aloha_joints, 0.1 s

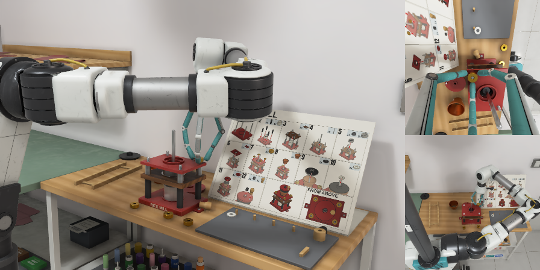R joints 98 68 -85 105 -83 98 74, 462 -296 139, -3 4 -100, -81 58 5, 31, tips 0 -22 199, 19 11 199, -19 11 199. Torso joints 328. Base. Camera -531 -906 471, 83 50 -22, 52 -85 2
[1.712, 1.179, -1.485, 1.834, -1.449, 1.718, 1.288, 0.18, 0.000, -0.022, 0.199, 0.019, 0.011, 0.199, -0.019, 0.011, 0.199, 0.328, 0.000, 0.000, 0.000]

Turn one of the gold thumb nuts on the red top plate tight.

[1.714, 1.182, -1.488, 1.836, -1.448, 1.716, 0.632, 0.18, 0.000, -0.021, 0.199, 0.019, 0.011, 0.199, -0.019, 0.011, 0.199, 0.328, 0.000, 0.000, 0.000]
